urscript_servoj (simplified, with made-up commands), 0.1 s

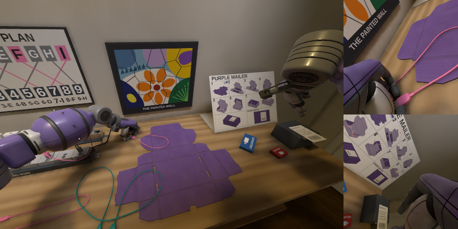R joints 156 61 -112 114 52 -100 49, 528 -388 252, -8 -60 -79, 96 -27 11, 14, tips 15 27 125, 15 67 126, 6 44 74, -10 40 66. L joints 104 41 -79 68 83 -47 -10, 671 204 -5, 0 0 -100, -83 56 0, 9, tips 17 -30 106, 18 -64 107, 7 -44 74, -10 -40 66. Torso joints 340. Base. Head 0 33. Camera 199 0 441, 84 0 -54, 0 -100 0
right: servoj([2.7179, 1.0720, -1.9506, 1.9837, 0.9117, -1.7396, 0.8471])
right: rq_move(219)
right: set_thumb([0.015, 0.027, 0.125])
right: set_index([0.015, 0.067, 0.126])
right: set_middle([0.006, 0.044, 0.074])
right: set_ring([-0.010, 0.040, 0.066])
left: servoj([1.8105, 0.7172, -1.3762, 1.1906, 1.4560, -0.8162, -0.1753])
left: rq_move(231)
left: set_thumb([0.017, -0.030, 0.106])
left: set_index([0.018, -0.064, 0.107])
left: set_middle([0.007, -0.044, 0.074])
left: set_ring([-0.010, -0.040, 0.066])
set_torso([0.340])
set_base([0.000, 0.000, 0.0000])
set_head([-0.0012, 0.5713])

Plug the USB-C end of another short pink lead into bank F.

right: servoj([2.7177, 1.0707, -1.9504, 1.9825, 0.9121, -1.7397, 0.8468])
right: rq_move(218)
right: set_index([0.015, 0.066, 0.126])
right: set_middle([0.006, 0.044, 0.075])
left: servoj([1.8058, 0.7131, -1.3777, 1.1819, 1.4624, -0.8194, -0.1876])
left: rq_move(241)
left: set_thumb([0.017, -0.032, 0.106])
left: set_index([0.018, -0.060, 0.108])
left: set_middle([0.007, -0.043, 0.074])
left: set_ring([-0.010, -0.039, 0.066])
set_base([0.000, 0.000, 0.0001])
